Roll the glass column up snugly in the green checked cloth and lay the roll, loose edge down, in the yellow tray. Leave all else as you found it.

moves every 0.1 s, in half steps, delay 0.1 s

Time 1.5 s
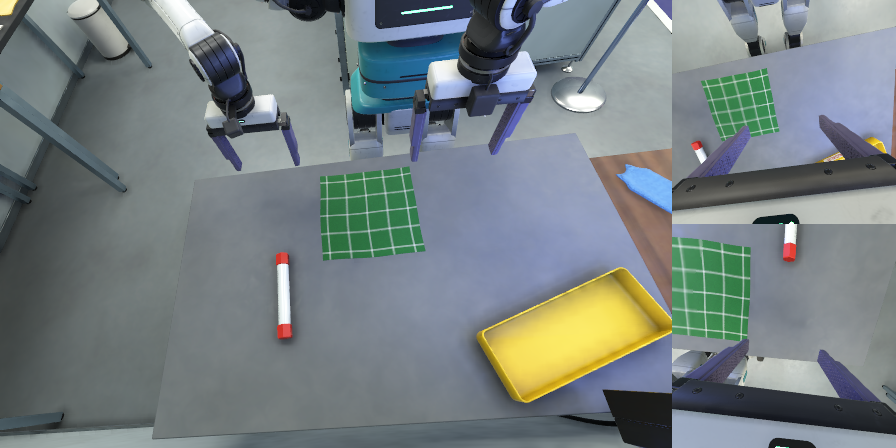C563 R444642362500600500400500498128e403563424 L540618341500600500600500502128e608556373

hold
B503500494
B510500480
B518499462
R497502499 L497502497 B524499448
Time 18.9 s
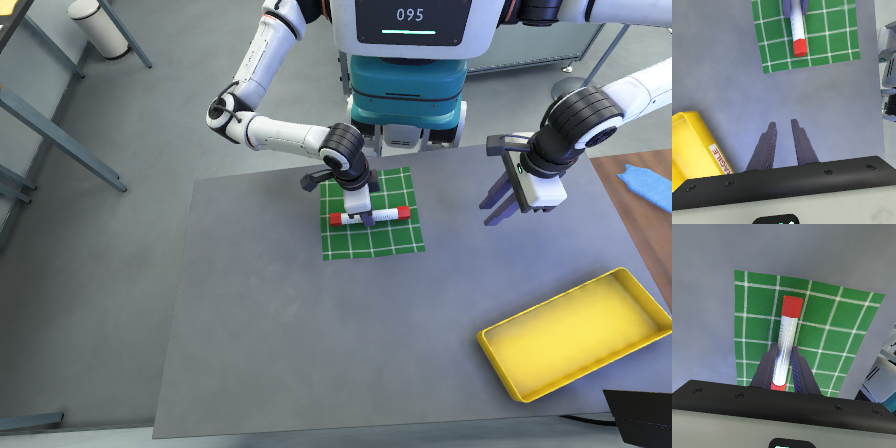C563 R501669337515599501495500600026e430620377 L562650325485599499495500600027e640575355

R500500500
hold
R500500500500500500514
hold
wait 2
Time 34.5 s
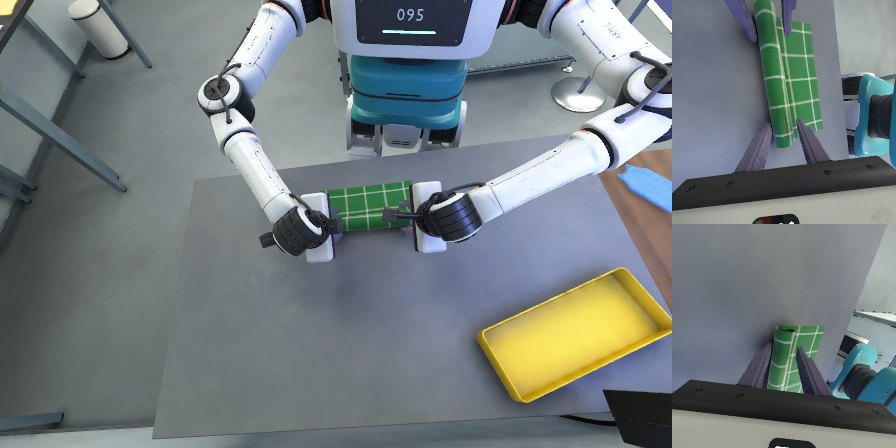C563 R481668334513587548495452588036e436602368 L522668335483587547496452588046e599588333

hold
hold
R499502498495500499496 L500500500495500499500
R497502499476500498500 L500500500476500498496
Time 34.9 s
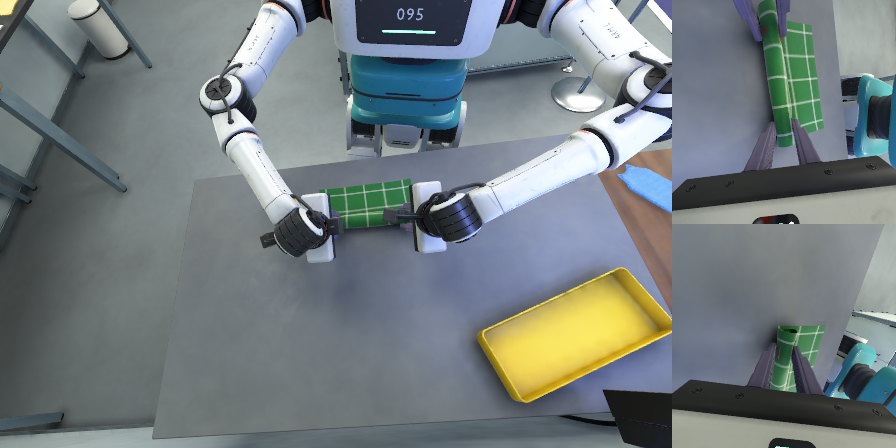C563 R481668334512587548496452588031e437602367 L521668336483587546495452588031e599588333

R498500501455502498500 L500500500455500498500
R498500501443502498500 L503502501442500497500
R498502501436500498500 L503502501437500495500
R497504499431500496500 L503504501432500495500
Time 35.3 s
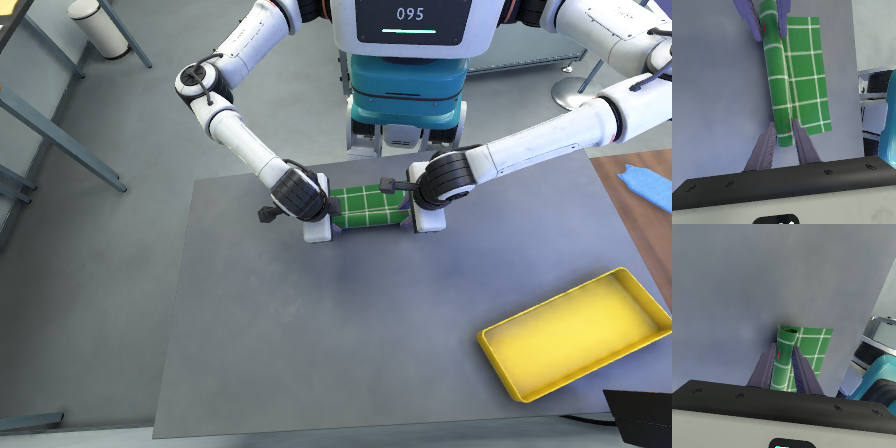C563 R481667334513597521496479598031e422599376 L521667336484597519495480598031e602577335

R497504502425500495500 L503506501425502495500
R497504502428500496500 L504506502427502494500
R498506501435500496500 L503506501437500495500
R500504500455500498500e470520555 L502506499455500498500
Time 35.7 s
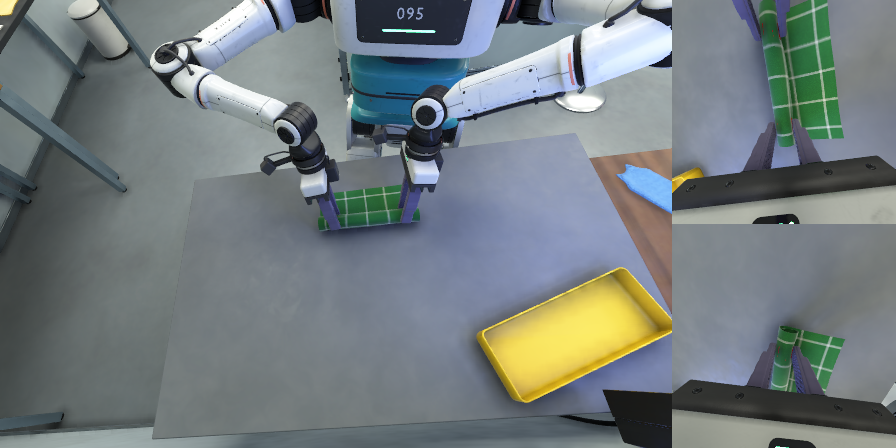C563 R480667335515595474496527596031e406600395 L521667337486595472495527596031e588561339

R500502500481500499500 L501504497478500499500
L501504497
R501502497500500500500
R500502500
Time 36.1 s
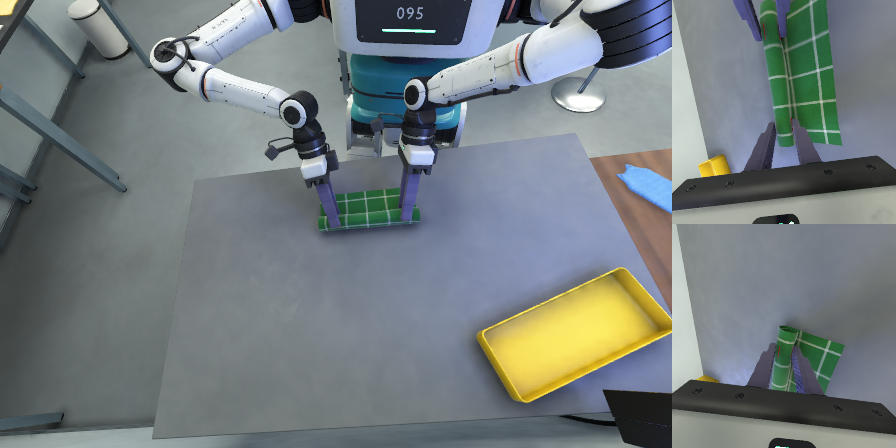C563 R481667335517585450496552586031e402603402 L521667337487584448496552585031e577561340

hold
R500502500500500500510 L501504497502500499510
R500502500500500500508 L501504497502500499508
hold
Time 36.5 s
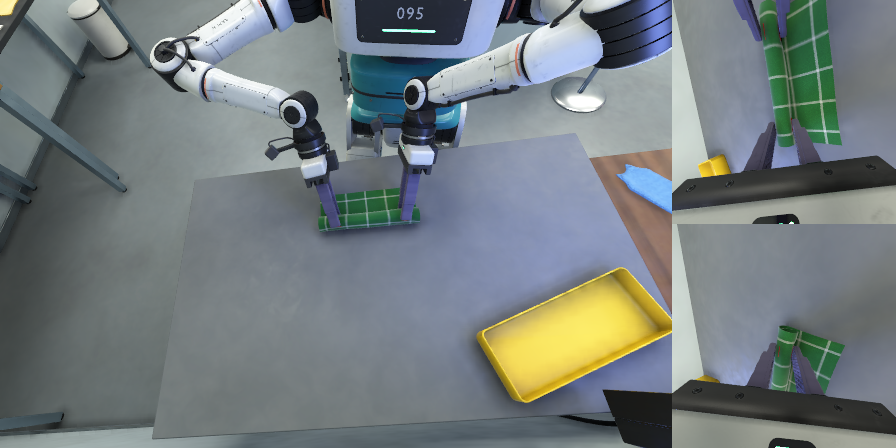C563 R481667335517584449496552585031e402603402 L521667337487584448496552585031e577561340

hold
hold
hold
R497498499512500500504 L503498501511500498504
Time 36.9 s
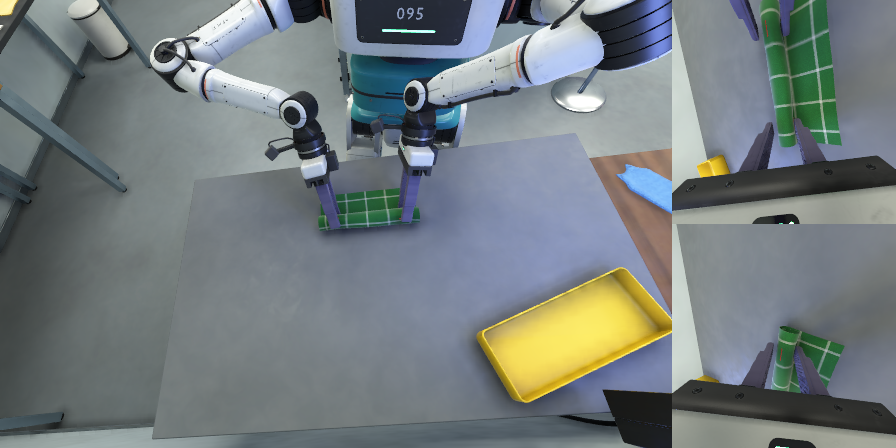C563 R480668335517584449496552585039e402603402 L522668337488585448496552586039e577561340

R495492503532498502500 L504492502532500500500
R496488500550498503507 L504490500554500501507
R500490496567500503500 L502492496567500503500
R501494495571500503500 L497496495572500504500
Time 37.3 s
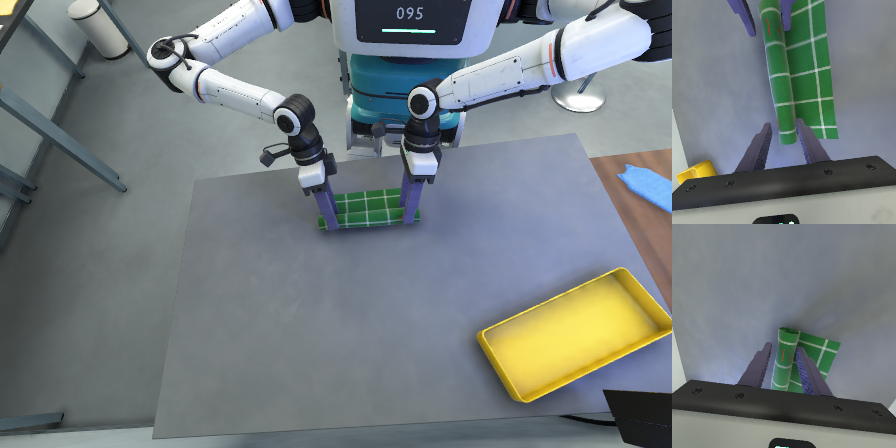C563 R480667335516592463495538592046e405599396 L522667337488592463496537593046e589560339

R502498496571500503500 L495500496570500505500
R502504496567500503500 L499504498568502505500
R503510498562500503500 L499510503563502505500
R501518502556502504481 L496516505558500503500
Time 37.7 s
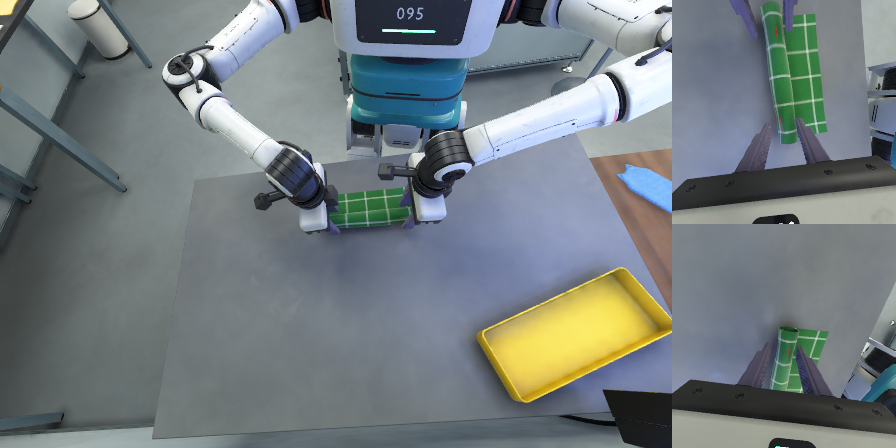C563 R480666334514597521495479598046e422597377 L522666335485597520495479598046e601574336

R501514502536502502500 L496512505536500502500
L498504504513500502500
L499502503
hold
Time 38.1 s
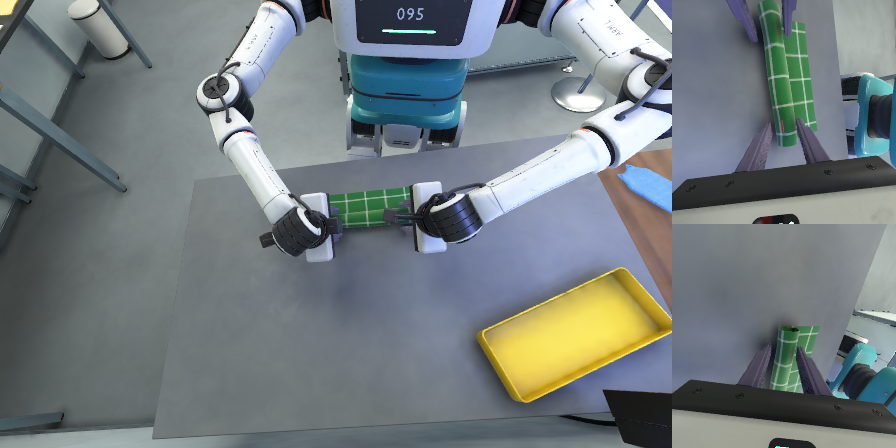C563 R481668334513587548495453588046e436601368 L522668336483587547496452588046e598586333

hold
hold
R498502501482500501495 L500498500
R498502504461500500500 L500494500
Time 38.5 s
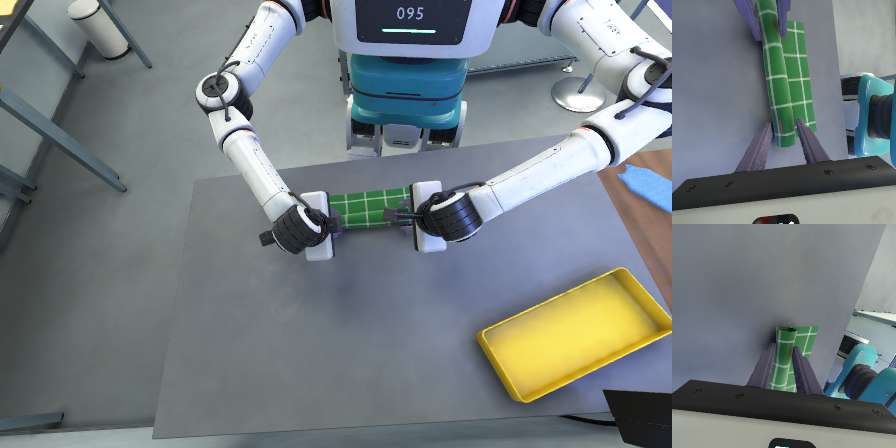C563 R481668335513587547495453588031e436601368 L522668336483587546496453588046e599586333

R496502505445502497500 L501494502
R497502506438502497500 L500496504
R499504505433500497500 L500500504
R499504505426500497500 L499500505
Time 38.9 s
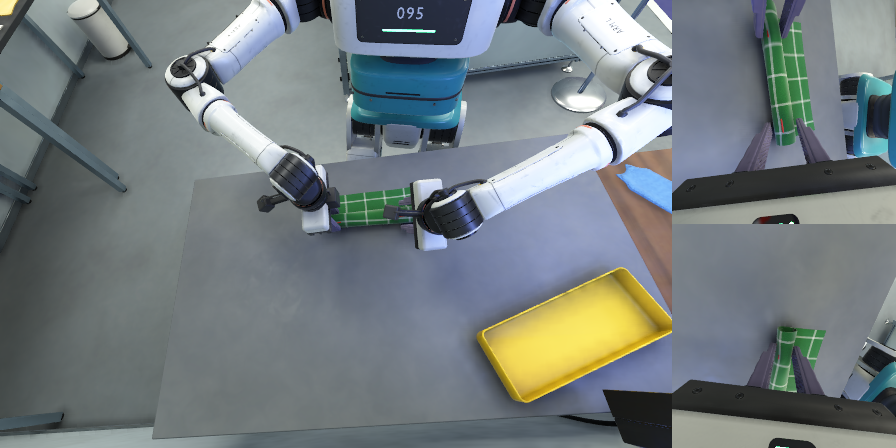C563 R480668336514598512495488599031e418597380 L522667337483587546496453588046e599585334

R498506508425500495500 L500502507
R501506509432500495500 L499506510
R502504508449500495510 L498508508500500500481
R503502505473500497508 L499506505
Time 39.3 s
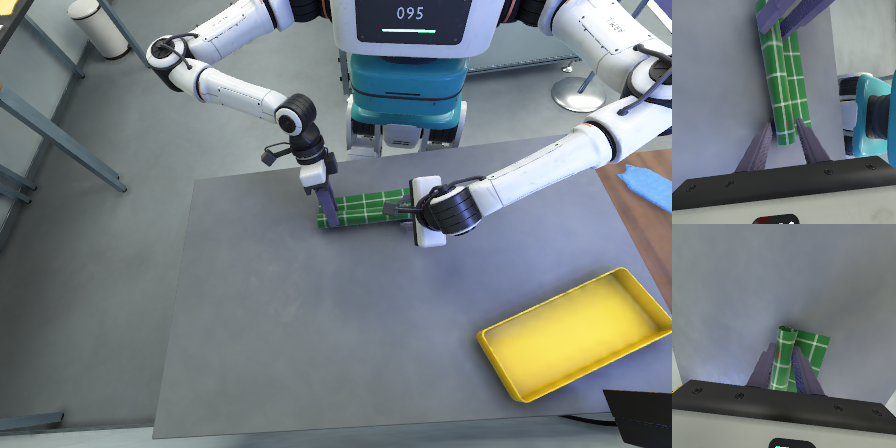C563 R480668337516590460495542591032e403600399 L522667339483587546496453588046e600585334

hold
hold
hold
hold
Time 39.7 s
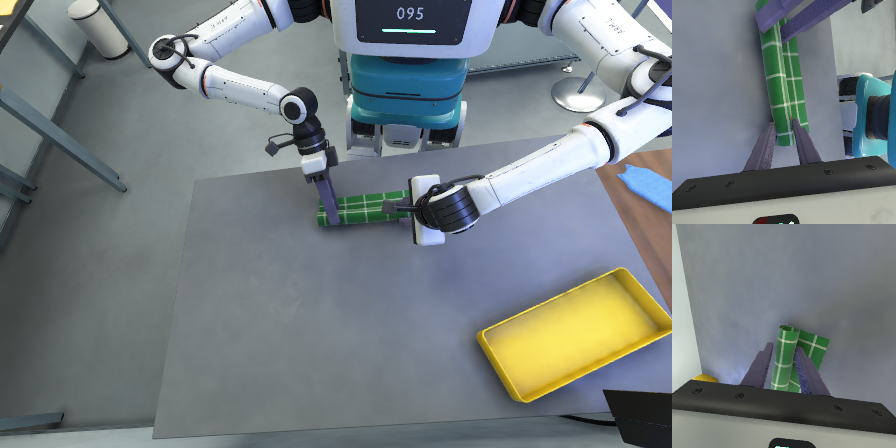C563 R480668338517584449496552585041e401602404 L521668339483587546496453588032e600585334

R498500501506500499504 L500504500493500500500
R496494505526500501500e507474477 L501504502471500498495
R495488507546500503507 L502504503447500496500
R498488504565500504500 L500504504430500495500
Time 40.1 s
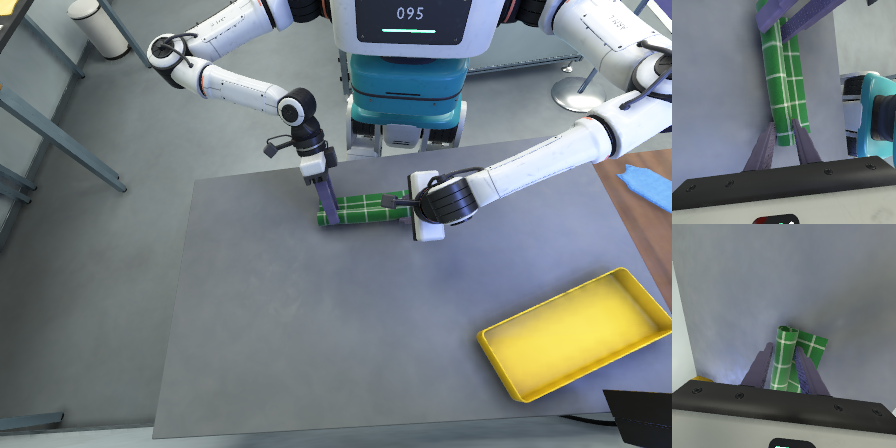C563 R480667338517589457496545589044e402600402 L521668340483591538496461592032e601582334

R499492503574500503500 L501504506425500495500
R504496502575500502500 L501504506426500497500
R502504503573500502500 L504506507430500495500e403442524
R503512505567500503500 L503506505435500496500e392480517
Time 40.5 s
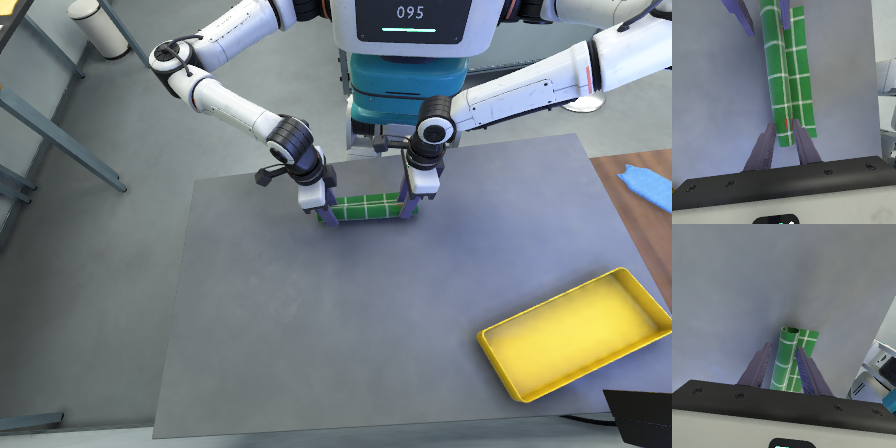C563 R479666339514599507495494600047e414595384 L521667341486598486495514599032e592560339

R502518508558500503497 L500506504443500498500
R501512506536502502500 L498506501465500500500
R500506500513502502500 L498504501486500499500
R499502498
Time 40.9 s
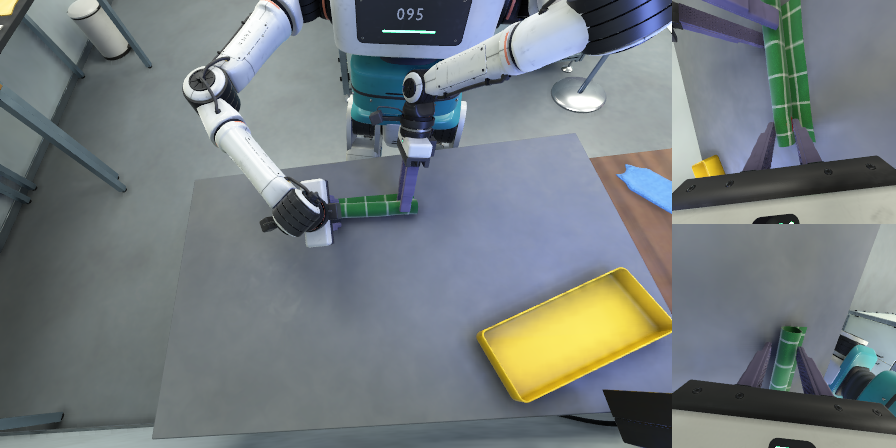C563 R480668341514587547495453588047e430600371 L521668343488585449496551586032e571558342

hold
hold
hold
L500500500500500500500
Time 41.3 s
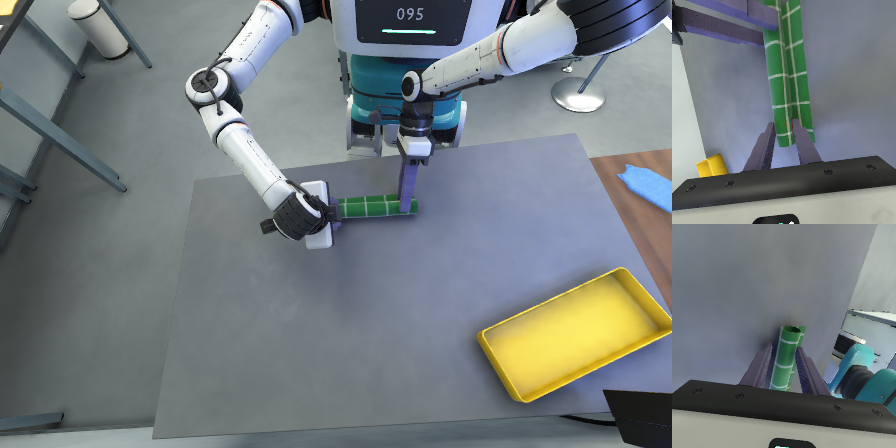C563 R480668341513587547496453588044e430600371 L521667343488584447496553585032e570558343

hold
hold
hold
L500500500
hold
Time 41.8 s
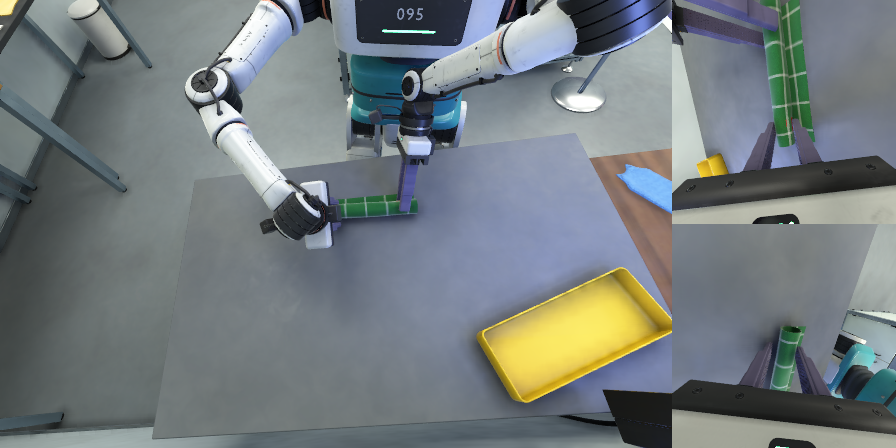C563 R480668341513587547496453588044e430600371 L521667343488584447496553585032e570558343

hold
hold
R500500500500500500484 L500500500500500500510
L500500500500500500507
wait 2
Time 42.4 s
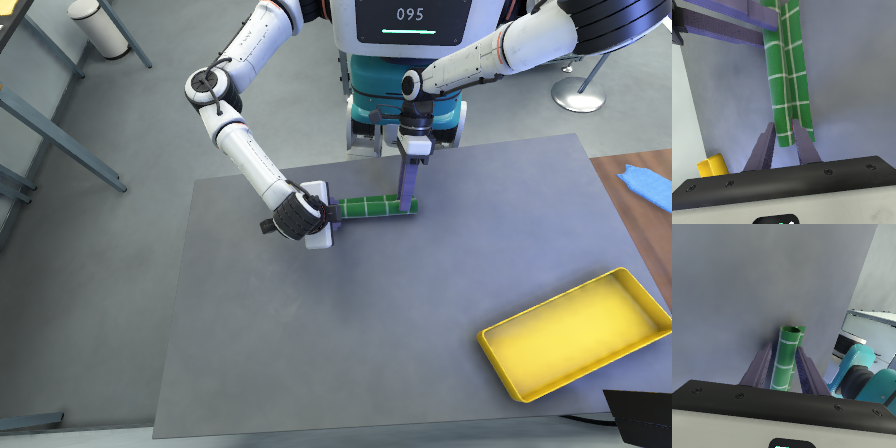C563 R480668341513587547496453588044e430600371 L521667343488584447496553585037e570558343

hold
hold
R500502500496500500500 L500500500504500500504
R499500503474500499494 L502498503523500500500
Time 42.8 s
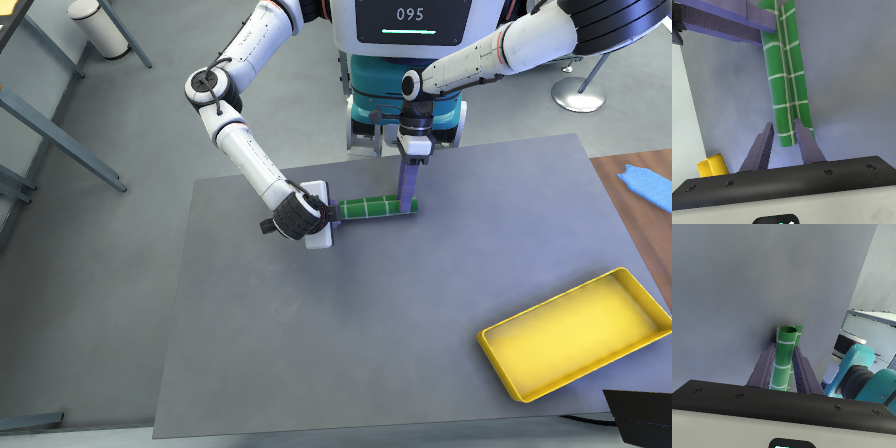C563 R480668341513587547496453588032e430600371 L521667343488584447496553585039e570558343

R499500505452500498500 L505494509545498502507
R499500505439500499500 L502492508559498502500
R499500505433500497500 L500494504567500503500
R500502507430500495500 L498498501572500504500
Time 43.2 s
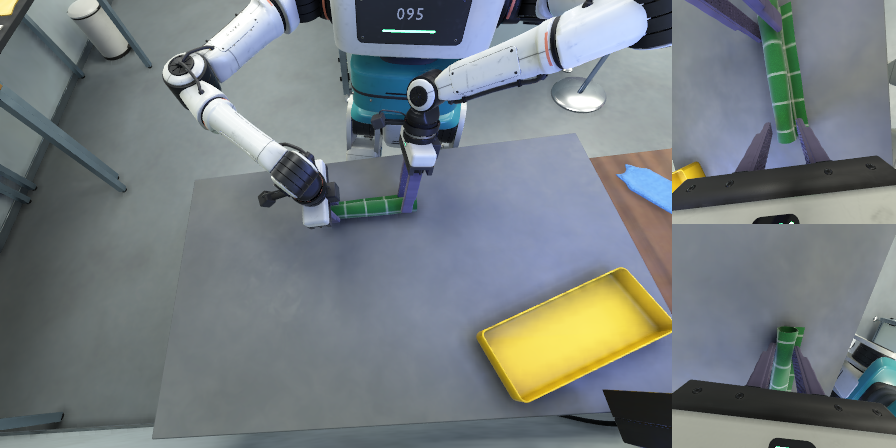C563 R480668342513597518495482598032e417596381 L522666344488596474495526596046e587557341

R498502508425500495500 L497502502577500506500
R500504507431500496500 L497510506575502505500
R502504508440500496510 L495516512568502505481
R501502506461500497507 L496514509544502504500
